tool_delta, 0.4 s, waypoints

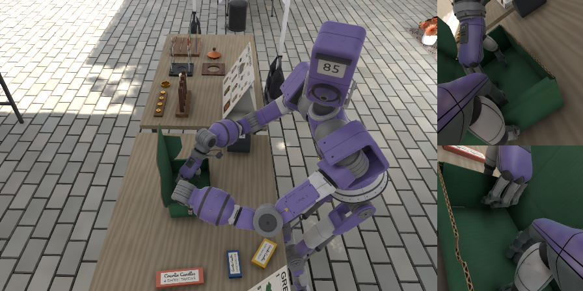R -105 1090 948, -1 100 1, -71 0 -70, 45, tips 14 16 124, 20 76 125, 4 75 125, -13 77 122. L -98 1071 802, 1 99 -11, 9 -11 -99, 6, tips 15 -36 123, 20 -57 124, 4 -58 124, -12 -60 120. Base. Camera 1108, 1 67 74, 100 -1 0

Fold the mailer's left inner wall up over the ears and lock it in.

R501497516500501500485t501505500i500498500m500499500r500500500 L499502506503501500494t503476489i500513494m500507497r500501500 B500500500
